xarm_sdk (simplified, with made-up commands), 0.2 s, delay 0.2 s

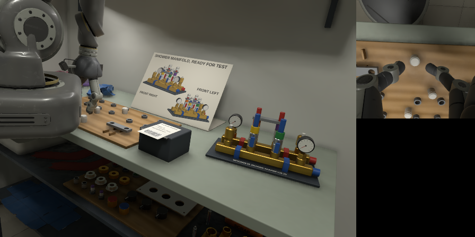R 171 351 73, -7 -2 -100, -60 80 2, 41, tips 0 -34 176, 30 123 158, 0 31 178, -30 124 157. Camera 172 -561 330, 36 88 -30, 93 -34 12
arm.set_servo_cartesian([171.4, 351.2, 73.1, 178.7, -4.0, -143.0])
arm.set_gripper_position(227)
arm.move_thumb(0.0, -33.5, 175.8)
arm.move_index(30.3, 123.2, 158.4)
arm.move_middle(0.0, 30.5, 178.1)
arm.move_ring(-30.3, 124.4, 157.1)

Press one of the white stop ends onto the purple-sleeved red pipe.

arm.set_servo_cartesian([172.4, 351.2, 41.1, 178.6, -4.0, -143.0])
arm.set_gripper_position(201)
arm.move_thumb(0.0, -29.5, 175.8)
arm.move_index(30.3, 125.0, 156.7)
arm.move_middle(0.0, 26.5, 178.1)
arm.move_ring(-30.3, 125.0, 156.4)
